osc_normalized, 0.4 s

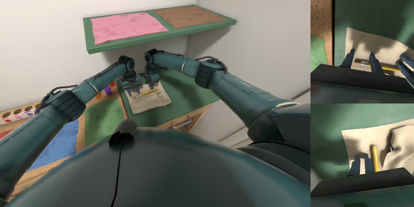R 594 -102 814, -1 5 -100, -97 -23 0, 14. L 560 16 814, -1 -1 -100, 22 -98 1, 44. Base. Head -13 54. Camera 100 -16 1309, 57 -13 -81, -22 -97 0

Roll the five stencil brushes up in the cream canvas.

[0.016, 0.005, 0.000, 0.000, 0.000, 0.000, 0.75, 0.016, 0.003, 0.001, 0.008, 0.000, 0.008, 0.19, 0.000, 0.000, 0.000, 0.000, 0.000]
